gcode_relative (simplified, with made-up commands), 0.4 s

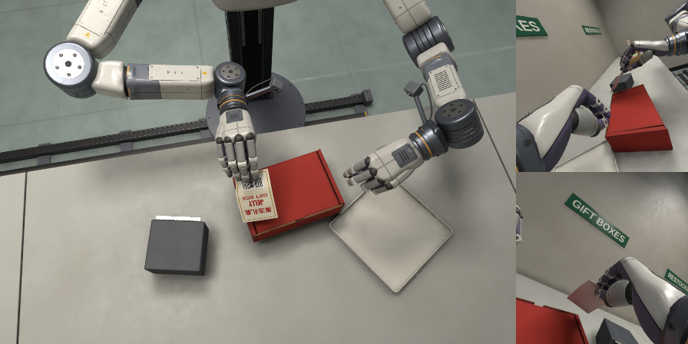R 600 -107 178, 87 3 -50, 50 -8 86, 0, tips 15 42 124, 21 54 125, 3 52 126, -12 48 120, -28 50 109. L 632 100 151, -1 -52 -86, -42 78 -47, 0, tips 15 -41 124, 24 -50 125, 6 -49 124, -10 -40 63, -21 -40 56. Base. Camera 873 -140 883, -36 6 -93, 18 98 -1

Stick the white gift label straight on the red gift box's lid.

T1 G91 G1 X0.1 Y69.5 Z-4.9 A1.3 B-1.3 C5.0 S0.0
T2 G91 G1 X2.2 Y-6.3 Z-1.8 A-0.2 B0.9 C-1.2 S0.0
T2 M100 (ring) 0.1 -0.7 -1.8
T2 M100 (little) 0.0 -1.0 -1.2
